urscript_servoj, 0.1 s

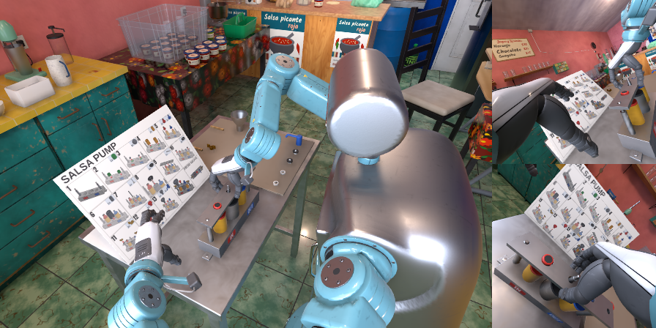R joints 123 16 -97 122 73 -93 112, 436 -23 141, -1 -3 -100, 99 -10 -1, 42, tips 15 17 124, 21 74 125, 4 74 125. L joints 62 78 -50 120 126 -28 -25, 488 193 176, 15 -62 -77, -64 53 -56, 96, tips 15 12 123, 21 -106 124, 4 -106 125. Torso joints 224. Base. Camera 153 509 730, 30 -71 -63, -93 -36 -3
servoj([2.1455, 0.2749, -1.6982, 2.1376, 1.2796, -1.6216, 1.9486]) # right
rq_move(144) # right
set_thumb([0.015, 0.017, 0.124]) # right
set_index([0.021, 0.074, 0.125]) # right
set_middle([0.004, 0.074, 0.125]) # right
servoj([1.0862, 1.3624, -0.8751, 2.0932, 2.2037, -0.4929, -0.4331]) # left
rq_move(0) # left
set_thumb([0.015, 0.012, 0.123]) # left
set_index([0.021, -0.106, 0.124]) # left
set_middle([0.004, -0.106, 0.125]) # left
set_torso([0.224])
set_base([0.000, 0.000, 0.0000])

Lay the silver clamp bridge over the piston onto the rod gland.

servoj([2.1358, 0.2730, -1.7070, 2.1411, 1.2664, -1.6190, 1.9560]) # right
rq_move(183) # right
set_thumb([0.017, 0.049, 0.115]) # right
set_index([0.020, 0.054, 0.120]) # right
set_middle([0.005, 0.062, 0.122]) # right
